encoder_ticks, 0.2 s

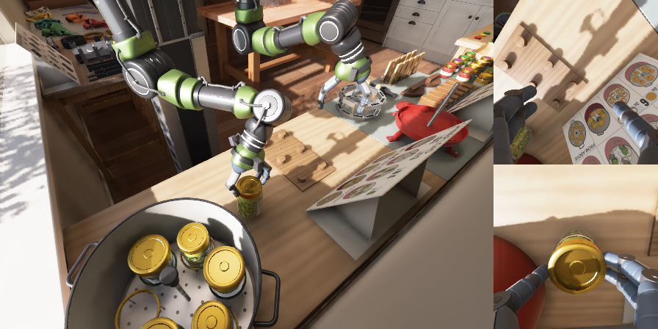R joints -26 10 85 -37 -111 -71, 477 -93 134, 0 0 -100, 3 100 0, 65, tips 0 -40 145, 12 42 146, -12 41 146. L joints 2 -4 119 -20 -80 -151, 478 275 242, 0 0 -100, 83 56 0, 100, tips 0 59 145, 12 -58 147, -12 -58 147. Torso joints 792. Base. Camera 787 -333 641, -54 41 -73, 62 79 -2
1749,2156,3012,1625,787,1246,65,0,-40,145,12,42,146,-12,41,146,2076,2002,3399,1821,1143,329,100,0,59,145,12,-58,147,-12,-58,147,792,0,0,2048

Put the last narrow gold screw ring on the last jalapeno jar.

1747,2158,3008,1623,785,1249,51,0,-32,144,12,35,146,-12,35,146,2076,2002,3399,1821,1143,329,100,0,59,145,12,-59,147,-12,-59,147,792,0,0,2048
